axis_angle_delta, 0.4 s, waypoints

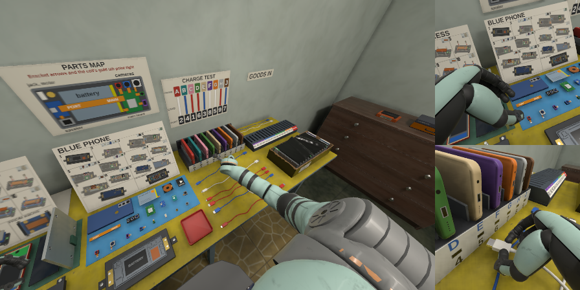R 557 -415 823, 60 10 -79, 20 -98 2, 5, tips 14 27 91, 15 51 92, 5 37 52. L 377 282 1016, 2 -57 -82, -100 -3 0, 23, tips 13 -21 105, 18 -57 106, 4 -57 105. Base. Head -33 38. Camera 93 -46 1458, 63 -43 -65, -54 -84 3

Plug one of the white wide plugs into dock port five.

right position: 0.2 0.0 -0.3; gripper: 0.0; thumb: 0.2 1.8 -1.1; index: 0.4 -1.7 -1.2; middle: 0.0 0.0 0.0
left position: 0.0 0.0 0.0; thumb: 0.0 0.0 0.0; index: 0.0 0.0 0.0; middle: 0.0 0.0 0.0
base: 0.0 0.0 0.0
head: 0.1 0.0
